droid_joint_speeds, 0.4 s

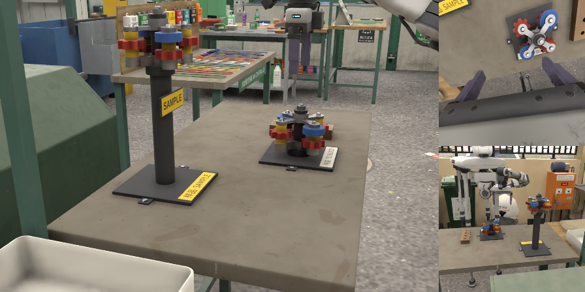R joints -58 108 66 112 63 104 139, 637 -21 1101, -1 0 -100, -35 -94 1, 110. Torso joints 613. Base. Camera 794 1013 1265, 2 -94 -33, -100 -2 0

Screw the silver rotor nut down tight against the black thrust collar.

[-0.02, 0.02, 0.01, 0.00, -0.01, -0.02, 0.03, 0.00, 0.001, 0.000, 0.000, 0.000]
